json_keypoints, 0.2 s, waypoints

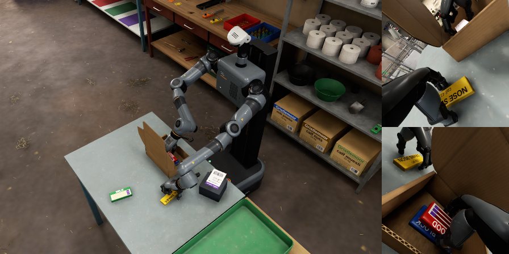R 629 85 43, 2 -15 -99, 99 10 0, 50, tips 17 15 124, 27 82 125, 6 82 124, -14 43 57. L 741 315 17, 14 5 -99, -40 92 -1, 64, tips 17 -6 124, 27 -86 124, 6 -88 125, -13 -40 67. Base. Camera 1178 1164 1450, -39 -60 -70, -83 55 0
{"right": {"points": [627.1, 103.1, 161.5, 594.4, 81.2, 42.9, 664.1, 88.4, 43.0], "thumb": [16.8, 15.2, 123.8], "index": [26.7, 81.9, 124.8], "middle": [5.6, 81.7, 124.5], "ring": [-13.5, 42.7, 56.8]}, "left": {"points": [723.6, 308.9, 135.6, 724.0, 353.8, 16.6, 757.5, 276.6, 17.3], "thumb": [16.7, -6.2, 123.7], "index": [27.2, -86.1, 124.2], "middle": [5.6, -87.6, 124.6], "ring": [-13.1, -40.3, 67.0]}, "base": [0.0, 0.0, 0.000]}

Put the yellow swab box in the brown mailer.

{"right": {"points": [628.4, 104.4, 153.7, 603.3, 83.5, 35.0, 658.0, 89.2, 35.2], "thumb": [18.0, 26.2, 122.5], "index": [27.7, 76.9, 124.7], "middle": [4.6, 75.5, 123.4], "ring": [-13.5, 42.8, 56.8]}, "left": {"points": [722.4, 309.0, 132.0, 722.2, 353.8, 12.9, 755.8, 276.4, 13.6], "thumb": [16.8, -6.1, 123.2], "index": [27.2, -86.8, 124.4], "middle": [5.6, -88.3, 124.6], "ring": [-13.1, -40.3, 67.3]}, "base": [-0.1, 0.0, 0.000]}
